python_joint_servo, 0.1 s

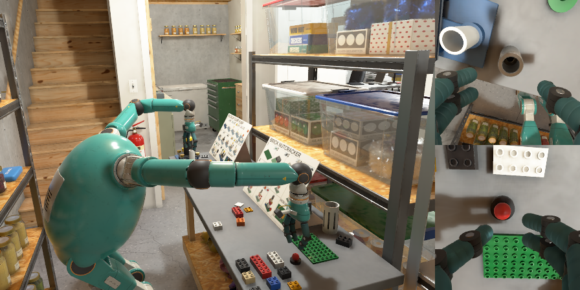R joints 92 99 -77 53 109 -86 -107, 456 -680 72, 0 2 -100, 12 99 2, 30, tips 0 -24 146, 12 23 147, -12 23 146. L joints 131 79 -93 95 -70 90 -46, 532 277 154, 0 0 -100, 4 -100 0, 63, tips 0 41 146, 12 -39 146, -12 -39 146. Torso joints 384. Base. Camera -228 -1405 683, 47 84 -27, 87 -49 -3
right.servo_j([1.603, 1.732, -1.341, 0.918, 1.902, -1.508, -1.874])
right.gripper.move(0.030)
right.move_thumb(0.000, -0.024, 0.146)
right.move_index(0.012, 0.023, 0.147)
right.move_middle(-0.012, 0.023, 0.146)
left.servo_j([2.287, 1.374, -1.631, 1.655, -1.224, 1.564, -0.798])
left.gripper.move(0.063)
left.move_thumb(0.000, 0.041, 0.146)
left.move_index(0.012, -0.039, 0.146)
left.move_middle(-0.012, -0.039, 0.146)
torso.move(0.384)
base.move(0.000, 0.000, 0.000)

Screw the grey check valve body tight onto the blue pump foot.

right.servo_j([1.596, 1.712, -1.342, 0.868, 1.898, -1.505, -1.905])
left.servo_j([2.267, 1.374, -1.697, 1.707, -1.244, 1.468, -0.644])
left.move_middle(-0.012, -0.040, 0.146)
